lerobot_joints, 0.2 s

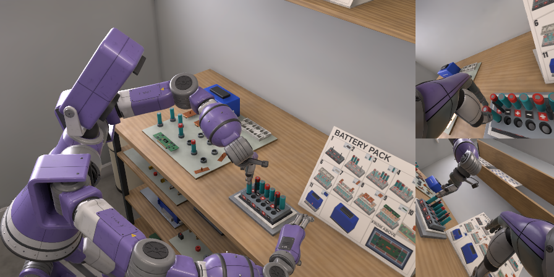R joints 111 54 -110 64 18 47 51, 657 -246 151, 56 48 -68, 21 71 68, 96, tips 15 -12 123, 21 106 124, 4 106 125, -13 107 122. L joints 126 11 -113 79 77 -99 134, 570 88 107, 0 3 -100, -37 -93 -3, 5, tips 15 -32 125, 16 -60 126, 6 -44 64, -10 -42 58. Torso joints 437. Base. Camera 367 -1087 1105, 4 82 -57, 100 -8 -3
{"right_j1.pos": 111.5, "right_j2.pos": 54.3, "right_j3.pos": -109.6, "right_j4.pos": 63.5, "right_j5.pos": 18.3, "right_j6.pos": 47.0, "right_j7.pos": 50.6, "right_grip.pos": 100, "right_thumb_x.pos": 15.0, "right_thumb_y.pos": -12.1, "right_thumb_z.pos": 123.1, "right_index_x.pos": 21.1, "right_index_y.pos": 105.7, "right_index_z.pos": 124.2, "right_middle_x.pos": 4.0, "right_middle_y.pos": 106.4, "right_middle_z.pos": 125.3, "right_ring_x.pos": -12.5, "right_ring_y.pos": 106.8, "right_ring_z.pos": 121.6, "left_j1.pos": 125.6, "left_j2.pos": 10.8, "left_j3.pos": -113.4, "left_j4.pos": 79.3, "left_j5.pos": 77.2, "left_j6.pos": -98.9, "left_j7.pos": 134.4, "left_grip.pos": 5, "left_thumb_x.pos": 15.2, "left_thumb_y.pos": -31.6, "left_thumb_z.pos": 124.7, "left_index_x.pos": 15.9, "left_index_y.pos": -59.7, "left_index_z.pos": 126.1, "left_middle_x.pos": 6.5, "left_middle_y.pos": -43.9, "left_middle_z.pos": 64.4, "left_ring_x.pos": -9.9, "left_ring_y.pos": -41.7, "left_ring_z.pos": 57.9, "t1.pos": 436.8, "forward.pos": 0.0, "left.pos": 0.0, "turn_left.pos": 0.0}

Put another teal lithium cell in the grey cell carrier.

{"right_j1.pos": 111.5, "right_j2.pos": 54.3, "right_j3.pos": -109.6, "right_j4.pos": 63.5, "right_j5.pos": 18.3, "right_j6.pos": 47.0, "right_j7.pos": 50.6, "right_grip.pos": 100, "right_thumb_x.pos": 14.9, "right_thumb_y.pos": -12.0, "right_thumb_z.pos": 123.1, "right_index_x.pos": 21.1, "right_index_y.pos": 105.6, "right_index_z.pos": 124.3, "right_middle_x.pos": 3.9, "right_middle_y.pos": 106.3, "right_middle_z.pos": 125.3, "right_ring_x.pos": -12.6, "right_ring_y.pos": 106.7, "right_ring_z.pos": 121.6, "left_j1.pos": 124.3, "left_j2.pos": 10.6, "left_j3.pos": -113.8, "left_j4.pos": 78.9, "left_j5.pos": 76.3, "left_j6.pos": -98.1, "left_j7.pos": 135.0, "left_grip.pos": 0, "left_thumb_x.pos": 17.2, "left_thumb_y.pos": -40.6, "left_thumb_z.pos": 122.7, "left_index_x.pos": 17.4, "left_index_y.pos": -50.1, "left_index_z.pos": 123.3, "left_middle_x.pos": 6.5, "left_middle_y.pos": -44.9, "left_middle_z.pos": 64.4, "left_ring_x.pos": -9.9, "left_ring_y.pos": -42.7, "left_ring_z.pos": 56.9, "t1.pos": 436.7, "forward.pos": -0.1, "left.pos": 0.1, "turn_left.pos": 0.0}
